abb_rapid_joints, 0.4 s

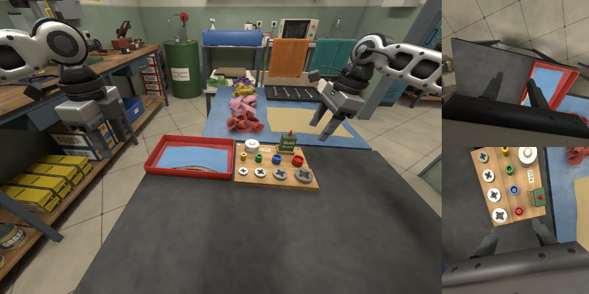R joints 96 46 -88 70 -79 92 -59, 544 -289 167, 3 19 -98, 99 -11 1, 68. L joints 104 54 -90 102 100 -99 -48, 437 253 193, 0 -1 -100, 99 -10 0, 50. Torso joints 374. Base. Head 0 39. Camera 126 0 438, 78 0 -63, 0 -100 0
T_ROB_R: MoveAbsJ [96.5,46.4,-88.2,69.7,-78.8,91.5,-59.3], vmax, fine, tool0;
T_ROB_R: g_MoveTo 67.9;
T_ROB_L: MoveAbsJ [103.5,54.5,-90.0,101.9,100.4,-98.9,-47.6], vmax, fine, tool0;
T_ROB_L: g_MoveTo 50.4;
Set_torso [374.2];
Set_base [0.0,0.0,0.0];
Set_head [0.0,39.0];

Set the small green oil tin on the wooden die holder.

T_ROB_R: MoveAbsJ [100.7,61.7,-89.2,88.5,-76.1,94.3,-55.6], vmax, fine, tool0;
T_ROB_R: g_MoveTo 75.9;
T_ROB_L: MoveAbsJ [103.6,54.5,-89.9,101.9,100.5,-99.0,-47.6], vmax, fine, tool0;
Set_head [0.1,39.0];
